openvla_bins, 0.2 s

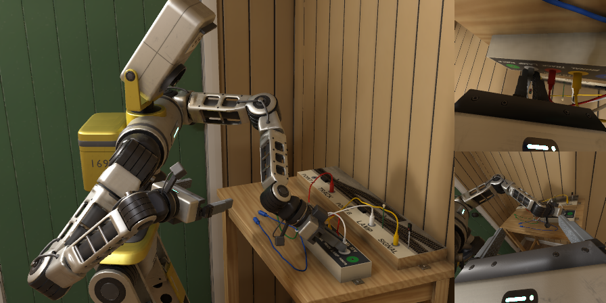R -45 92 1442, 62 -12 78, 76 33 -56, 110. L 286 234 1656, 80 58 15, 8 -36 93, 11. Base. Camera 872, -3 -94 -35

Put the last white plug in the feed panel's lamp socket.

128 128 128 128 128 128 255 128 128 128 128 128 129 54 128 128 128
